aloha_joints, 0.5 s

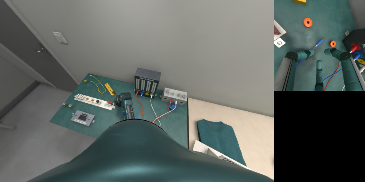R joints -8 5 107 27 -90 91, 482 74 856, 38 -18 -91, 4 -98 21, 35, tips 0 -26 152, 22 13 153, -22 13 152. Torso joints 716. Base. Camera 100 -5 1598, 55 -4 -83, -7 -100 0
[-0.145, 0.091, 1.868, 0.463, -1.579, 1.595, 0.23, 0.000, -0.026, 0.152, 0.022, 0.013, 0.153, -0.022, 0.013, 0.152, 0.716, 0.000, 0.000, 0.000]

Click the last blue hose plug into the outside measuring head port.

[-0.056, 0.325, 1.475, 0.620, -1.713, 1.474, 0.23, 0.000, -0.026, 0.153, 0.023, 0.013, 0.153, -0.022, 0.013, 0.152, 0.716, 0.000, 0.000, 0.000]
